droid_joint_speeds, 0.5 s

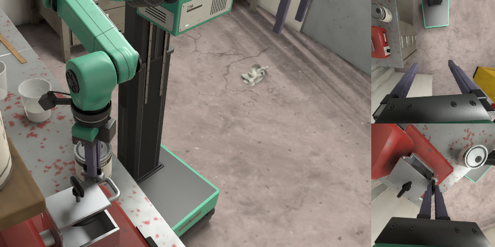R joints 25 114 -36 96 111 -79 -34, 325 -557 1047, 0 0 -100, -44 90 0, 7. L joints 140 -6 -102 61 141 -100 67, 414 -80 1261, 0 0 -100, 0 100 0, 80. Torso joints 812. Camera 795 -903 1710, -45 59 -67, 72 68 12

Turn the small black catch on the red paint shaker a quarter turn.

[0.05, 0.04, -0.05, 0.07, 0.02, 0.02, -0.71, 1.00, 0.00, -0.01, 0.00, -0.01, 0.00, -0.01, 0.00, 0.00, -0.001]
